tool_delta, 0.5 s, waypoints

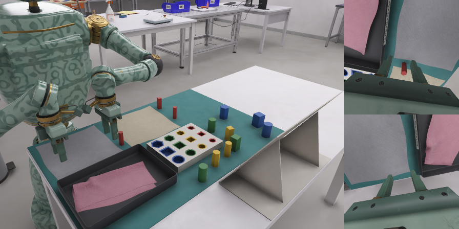R -360 529 671, 3 100 -3, 66 -4 -75, 47. L -220 529 794, 3 100 -4, -66 4 75, 49. Base. Camera 1367, 1 49 87, 100 -1 0

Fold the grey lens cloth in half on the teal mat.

R495413532505500500500 L500588532495500500500 B500500500
